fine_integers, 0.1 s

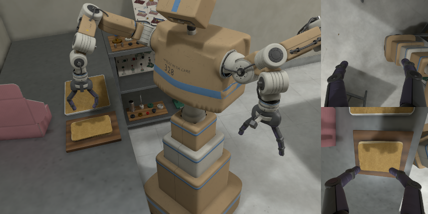R 459 -262 154, 10 -6 -99, -85 51 -12, 69, tips 0 -42 145, 0 43 145. L 212 459 215, 0 0 -100, 0 -100 0, 126, tips 0 75 146, 0 -74 147. Base. Camera 915 734 904, -54 -59 -60, -70 71 -6
45865,-26198,15450,-15249,26742,-1612,6884,0,-4244,14501,0,4301,14523,21242,45901,21529,31396,-6,-52,12610,0,7457,14601,0,-7408,14653,0,0,0

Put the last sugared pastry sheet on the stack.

43894,-24972,17352,-15316,26881,-1235,6893,0,-4279,14453,0,4321,14577,21259,45902,21545,31406,-6,-42,12610,0,7458,14600,0,-7410,14652,-5,6,2
